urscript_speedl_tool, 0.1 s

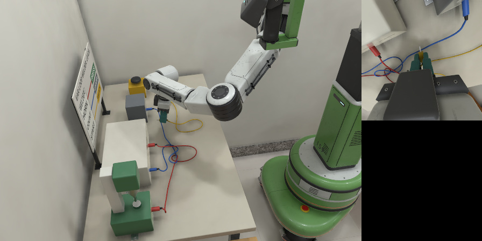R -134 831 992, -17 99 2, 10 0 100, 11. Base. Camera 910, -4 65 76, 100 7 0

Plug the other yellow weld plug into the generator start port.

speedl(in_tool([0.044, -0.150, 0.051, 0.12, 0.00, -0.51]), a=5)
rq_move(255)
set_base([0.000, 0.000, 0.00])
